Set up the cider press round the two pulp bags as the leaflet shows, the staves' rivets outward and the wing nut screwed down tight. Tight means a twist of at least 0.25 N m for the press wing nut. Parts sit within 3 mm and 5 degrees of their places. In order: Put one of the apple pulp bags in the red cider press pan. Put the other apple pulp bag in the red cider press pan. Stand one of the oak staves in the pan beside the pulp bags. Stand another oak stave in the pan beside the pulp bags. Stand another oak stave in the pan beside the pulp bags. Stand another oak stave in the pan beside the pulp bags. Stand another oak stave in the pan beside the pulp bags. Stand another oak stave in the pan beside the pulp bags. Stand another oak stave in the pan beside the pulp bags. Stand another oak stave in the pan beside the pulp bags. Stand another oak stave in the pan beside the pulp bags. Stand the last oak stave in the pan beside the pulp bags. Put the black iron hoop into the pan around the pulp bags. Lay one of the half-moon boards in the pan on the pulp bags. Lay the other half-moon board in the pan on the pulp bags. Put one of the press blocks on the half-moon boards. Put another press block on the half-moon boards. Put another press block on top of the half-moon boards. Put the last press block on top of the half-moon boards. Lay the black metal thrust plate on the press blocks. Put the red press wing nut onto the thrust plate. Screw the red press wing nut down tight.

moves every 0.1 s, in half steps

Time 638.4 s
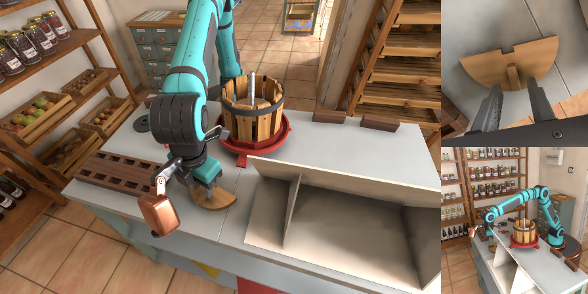C548 R476615317500600499581499442032

hold
hold
hold
R500512502500500502500
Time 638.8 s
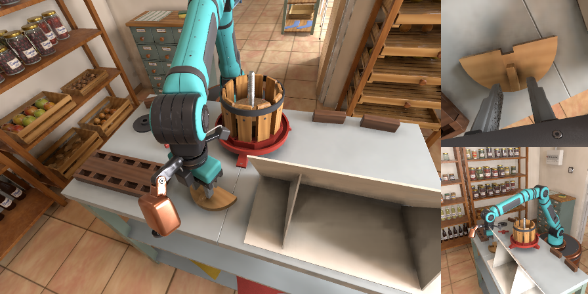C548 R476615317500600499582499442032

R498528502
R500538502
R500536502
R502522502
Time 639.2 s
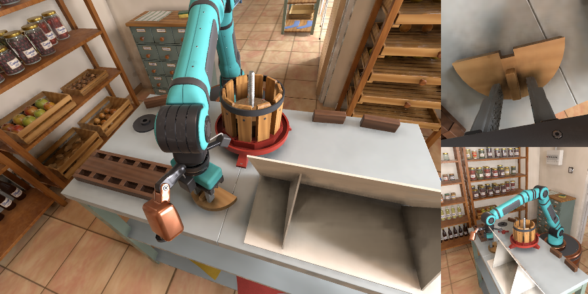C548 R476622317500600500582500442032

R502508502500498500468
hold
hold
hold
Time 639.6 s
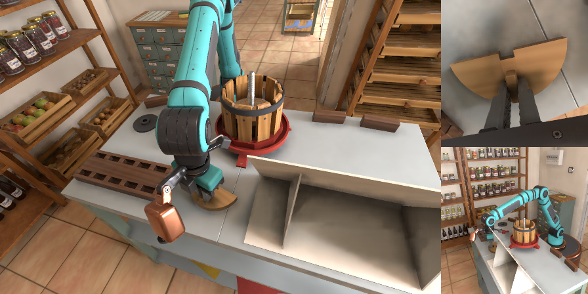C548 R476622317500600500582500443011

R500494502
R500478504
R498458508500496500500
R496428526500482500500
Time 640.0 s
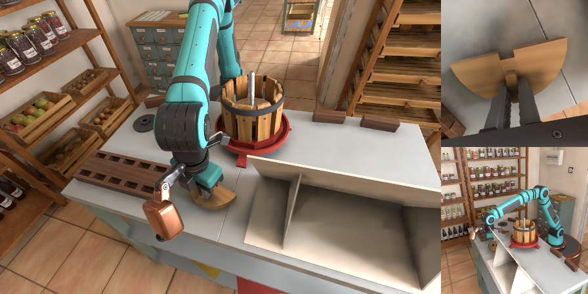C548 R476620317500600500582500443011

R491406547500464500500
R484396567500446500500
R481398581500436500500
R479408587500430500500
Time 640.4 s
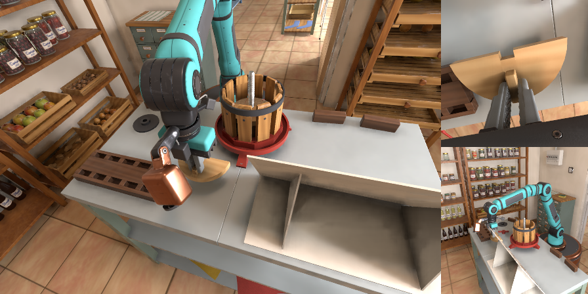C548 R473603328500600500596500471011

R479416591500428500500
R481420593500426500500
R487424593500422500500
R497426592502420500500
